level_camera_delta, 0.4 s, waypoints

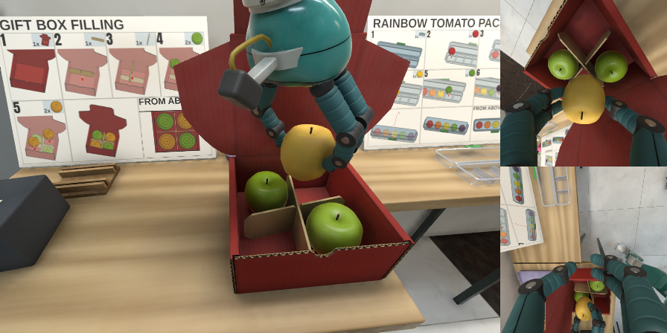R 309 20 214, -1 99 10, 8 10 -99, 20, tips 0 -19 146, 12 18 147, -12 18 147. L 68 130 213, 29 94 17, -73 11 67, 55, tips 0 37 145, 12 -34 146, -12 -35 147. Base. Head 20 37. Camera 274, 0 61 80, 100 0 0

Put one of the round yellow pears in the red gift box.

R500500500500500500501t500499500i500500500m500500500 L536508518509499497485t500482496i500514497m500515497 B500500500 E500499
